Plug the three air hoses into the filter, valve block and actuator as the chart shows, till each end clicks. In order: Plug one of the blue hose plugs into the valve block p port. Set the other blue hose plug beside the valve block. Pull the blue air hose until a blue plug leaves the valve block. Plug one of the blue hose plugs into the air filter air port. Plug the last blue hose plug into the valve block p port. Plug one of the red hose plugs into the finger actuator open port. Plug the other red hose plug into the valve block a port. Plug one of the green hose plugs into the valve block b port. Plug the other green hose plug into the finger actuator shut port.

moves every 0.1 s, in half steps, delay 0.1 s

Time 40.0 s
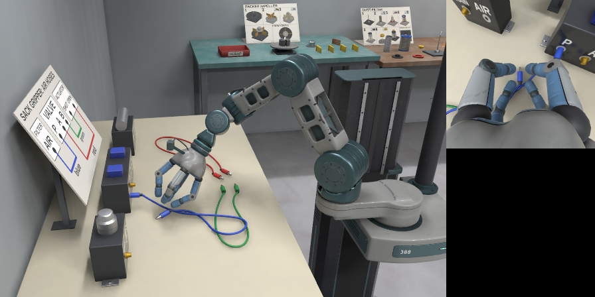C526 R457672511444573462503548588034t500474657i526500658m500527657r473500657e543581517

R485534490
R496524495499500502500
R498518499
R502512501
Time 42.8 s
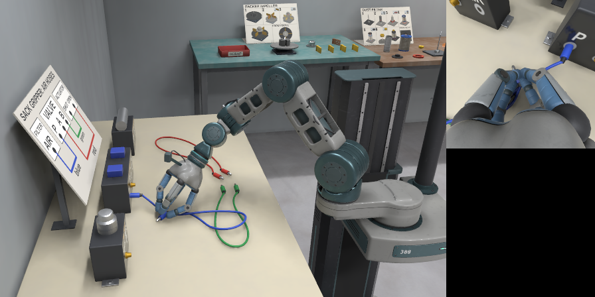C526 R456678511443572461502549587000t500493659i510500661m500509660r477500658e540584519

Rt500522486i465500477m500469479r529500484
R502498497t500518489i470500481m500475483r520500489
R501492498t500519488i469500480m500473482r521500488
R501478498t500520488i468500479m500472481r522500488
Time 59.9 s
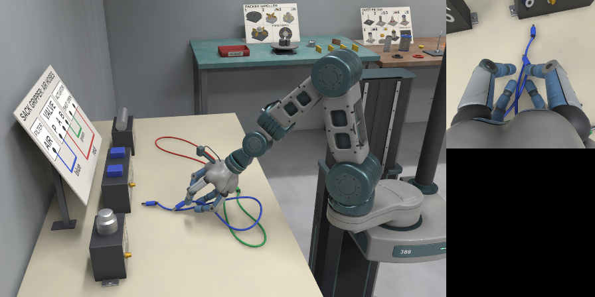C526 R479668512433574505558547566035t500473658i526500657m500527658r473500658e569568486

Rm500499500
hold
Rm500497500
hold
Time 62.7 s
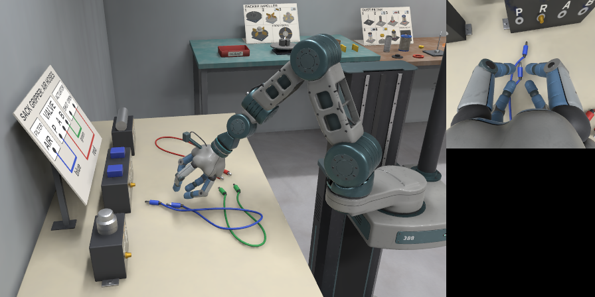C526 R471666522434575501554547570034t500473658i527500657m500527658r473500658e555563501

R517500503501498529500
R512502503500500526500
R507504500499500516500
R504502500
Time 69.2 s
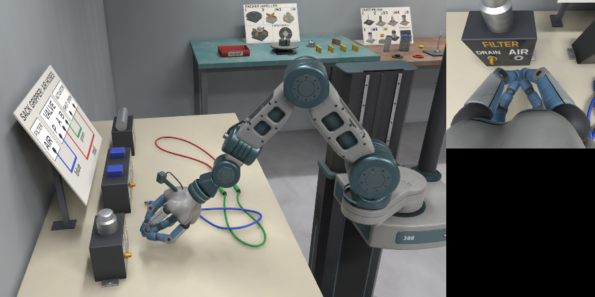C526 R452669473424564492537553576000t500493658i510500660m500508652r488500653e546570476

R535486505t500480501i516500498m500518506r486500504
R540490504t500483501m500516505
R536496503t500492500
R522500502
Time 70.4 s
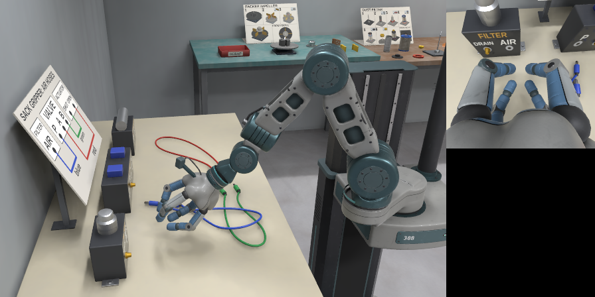C526 R464663486425567499546552572034t500473657i526500657m500526657r474500657e557563479

R493508609498536487500
R490520607498534487500
R488530599497530489500
R491536572499520494500
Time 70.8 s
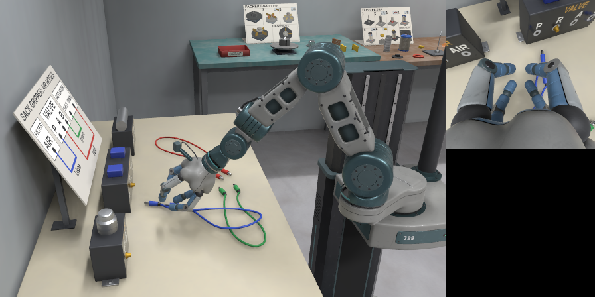C526 R462666510433573515566549557034t500473657i526500657m500526657r474500657e551566485

R493534541499510497500
R497522517
R500508504
hold
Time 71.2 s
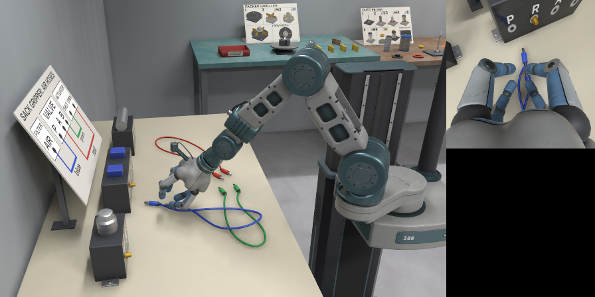C526 R461672518436575519571548551034t500473657i526500657m500526657r474500657e547569489

hold
R501516498
R503532499502502501500
R503532499
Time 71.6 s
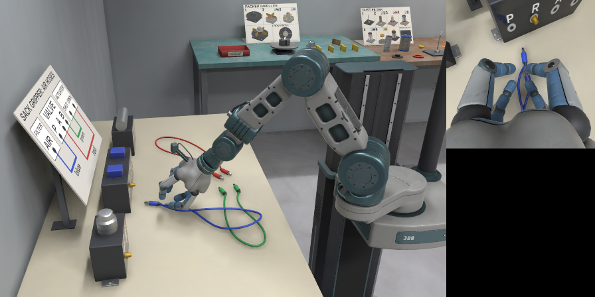C526 R461674518436574520571548551034t500473657i526500657m500526657r474500657e545570489

R501522498t500505500i495500500m500496500r504500500
R500520500m500500502
R499516502t500505500i495500500m500502503r504500500
R499506502t500505500i495500500m500498501r504500500
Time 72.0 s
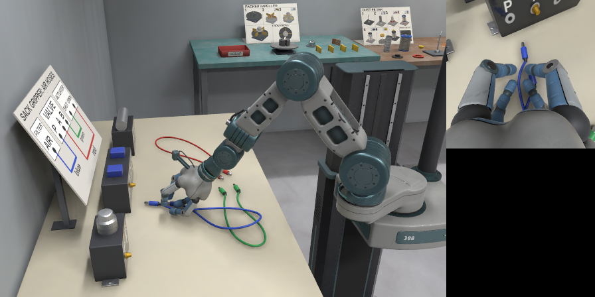C526 R461679518436574521572547551024t500478657i523500657m500521657r478500657e543572489

Rt500505500i495500500m500497501r503500501
R500502500t500505500i495500500m500497501r503500501
Rt500505500i495500500m500496501r503500501
Rt500505500i495500500m500496500r504500500
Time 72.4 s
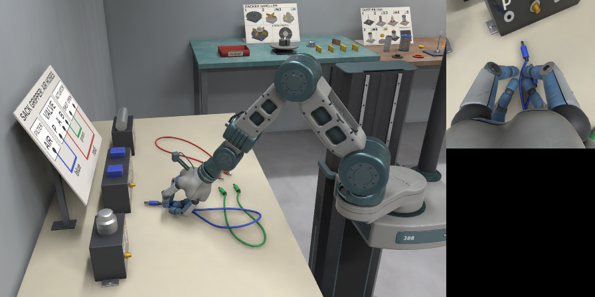C526 R462679518436574521572547551014t500483657i517500657m500517657r483500657e543572490

Rt500505500i495500500m500495500r505500500
Rt500505500i495500500m500494500r505500500
R501502498t500505500i495500500m500494500r506500500
R513502501t500506500i494500500m500497499r501500499
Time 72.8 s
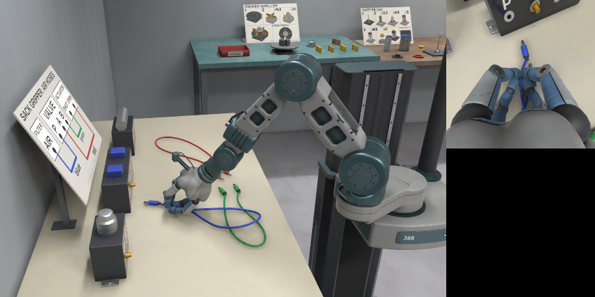C526 R462679518436574521572548551007t500489658i512500658m500515659r484500659e543572490

R527502505t500506499i493500499
R549502509t500508499i492500499
R565502512t500508498i491500498
R573502512t500506497i492500496m500493497r505500498
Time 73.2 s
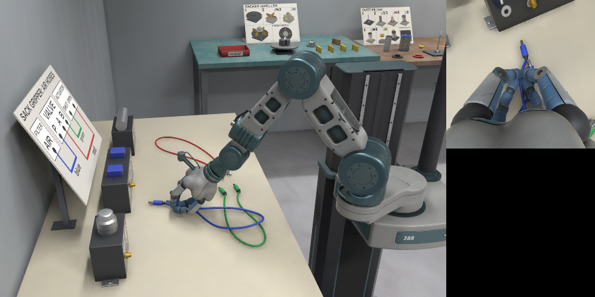C526 R469679519436574521571548551005t500491660i511500660m500515659r484500658e548569491

R570502513t500513493i481500490m500483492r516500493
R555502511t500520488i471500482m500473485r526500486
R538500507t500522486i468500478m500470481r529500482
R520496503t500513490i479500485m500480487r519500488
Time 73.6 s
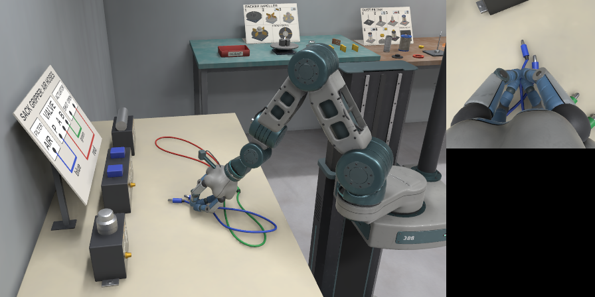C526 R481679521436574521571548551001t500492660i510500660m500512658r486500658e553567493

R508490503t500495497i500500494m500500496r501500496
R502474501t500483499i515500498m500513500r488500500
R500456500t500483500i516500499m500515500r486500501
R501438498t500487501m500514501r487500501
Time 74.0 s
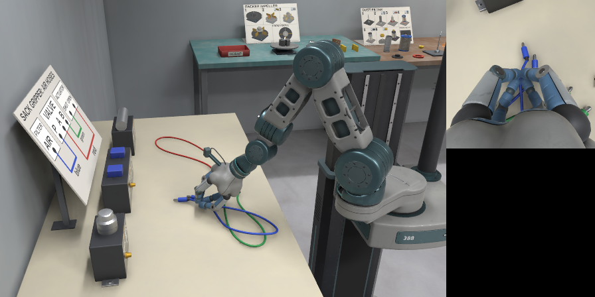C526 R484675522436574521571548551017t500483657i516500657m500518657r481500657e558563491

R501430498m500507500r494500500
R500452500t500498500m500502500r499500500
Rm500499500
hold
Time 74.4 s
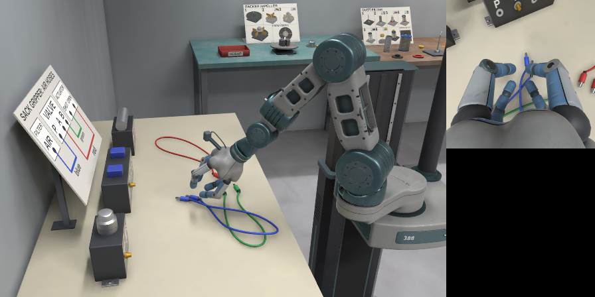C526 R484664521436574520571548551035t500474658i526500658m500528657r473500657e565560486

hold
R488498519505494508500
R478500536507488516500
R477510540506488518500
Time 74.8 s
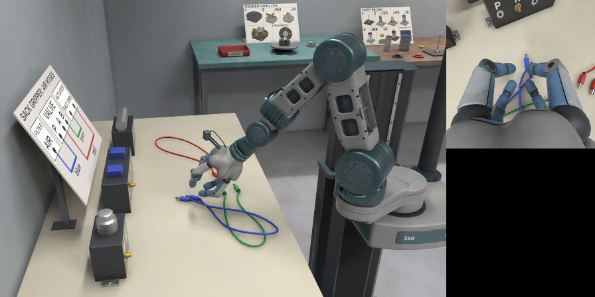C526 R482664524433571520568549554034t500474658i526500658m500527658r473500658e563561491

R483516532502490515500
R492512516501494510500
hold
R500500500
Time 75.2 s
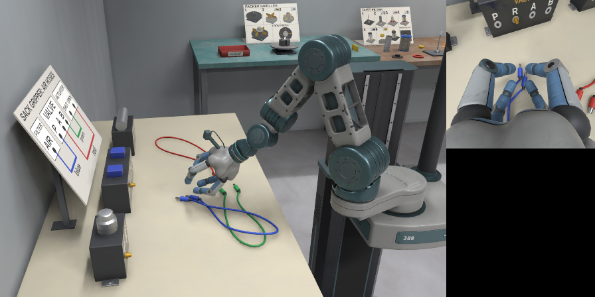C526 R479666529426565517561553559034t500474658i526500658m500527658r473500658e559563499

hold
R497502501
R487504502
R476510504
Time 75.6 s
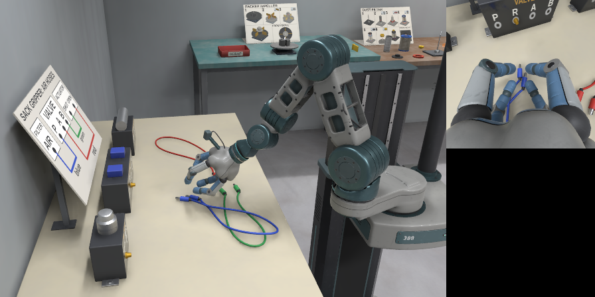C526 R479667529426565517560554559034t500474658i526500658m500527658r473500658e558564499

R462516507
R456522510
R457528509
R462534507
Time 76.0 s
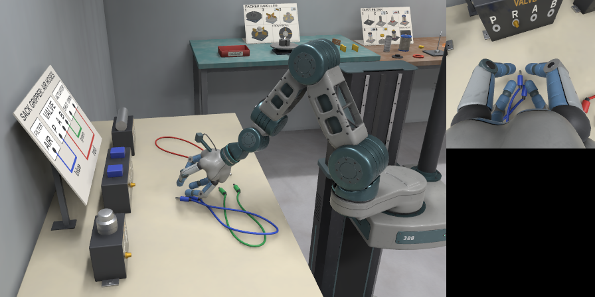C526 R470671531426565517560554559034t500474658i526500658m500527658r473500658e551568502

R474530505
R487524502
R497518501
R500516500
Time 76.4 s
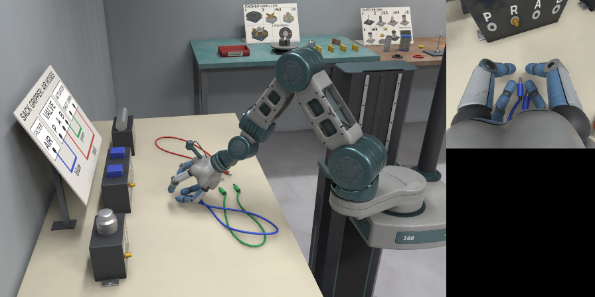C526 R466677532426565517560554559034t500474658i526500658m500527658r473500658e546573505

R500510500
R503506499
R511504497
R522504495
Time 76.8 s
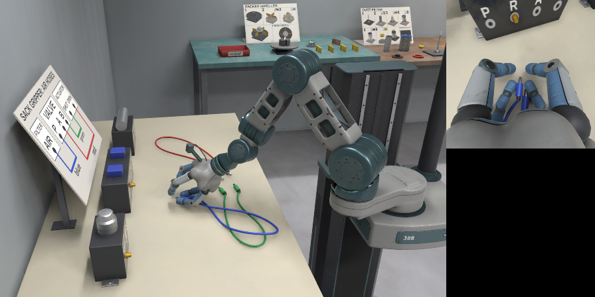C526 R466678532426565517560554559033t500474658i526500658m500526657r474500657e545573505

R529504492
R526504493t500506500i495500500m500496501r504500501
hold
R503504499t500506500i495500500m500496501r498500501
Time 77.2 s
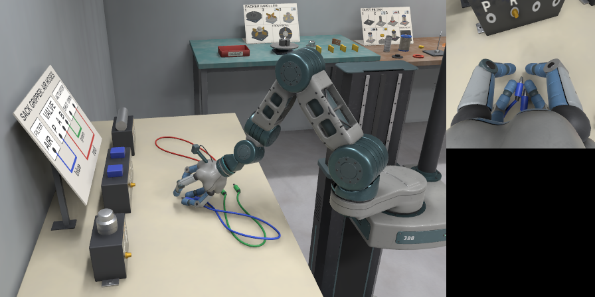C526 R471678531426565517560554559027t500476658i525500658m500523657r477500657e547572506

Rt500506500i495500500m500501500r497500500
Rt500506500i495500500
R500504500t500506500i495500500
Rt500506500i495500500
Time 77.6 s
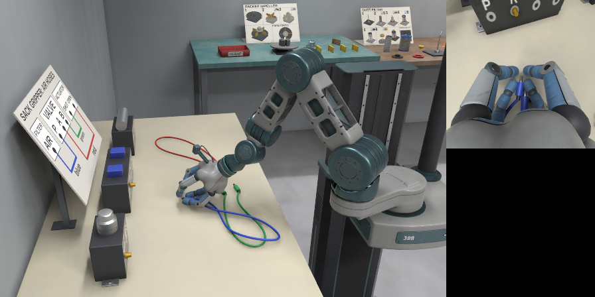C526 R470679531426565517560554559019t500484658i519500658m500522657r477500657e547572506

Rt500506500i495500500
Rt500506500i495500500
Rt500506500i495500500
Ri494500500
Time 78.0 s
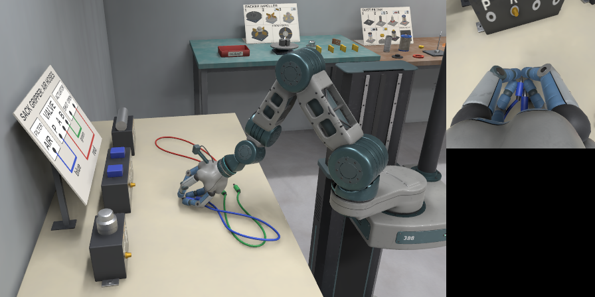C526 R470679531426565517560554559012t500491658i514500658m500522657r477500657e547572506

Ri493500499
Rt500503498i494500498m500501500r498500500
Rt500508495i490500494m500493497r506500498
Rt500515491i480500487m500483492r516500493
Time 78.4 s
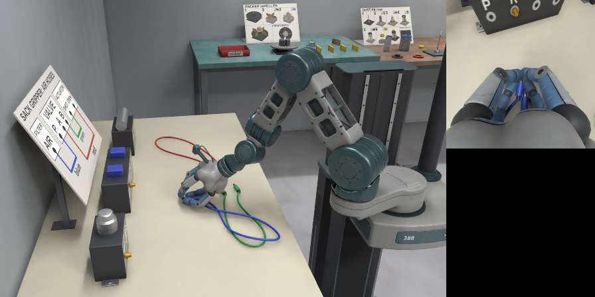C526 R470679531426565517560554559010t500492658i512500659m500521657r478500656e547572506

Rt500521486i471500479m500474485r525500486
Rt500521486i469500478m500473484r526500485
Rt500520487i470500479
hold
